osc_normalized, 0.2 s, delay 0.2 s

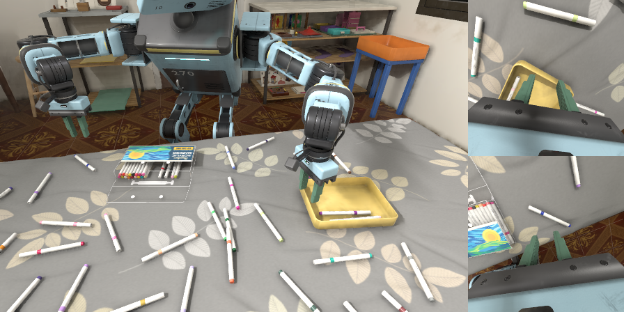R 546 -297 556, -1 0 -100, 12 -99 0, 30. L 683 441 510, -4 1 -100, -86 -50 3, 44. Base. Camera 1237 318 993, -81 -12 -57, -14 99 0

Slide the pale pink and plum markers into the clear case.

[0.000, 0.000, 0.000, 0.000, 0.000, 0.000, 0.45, 0.000, 0.000, 0.000, 0.000, 0.000, 0.000, 0.21, 0.000, 0.000, 0.000]
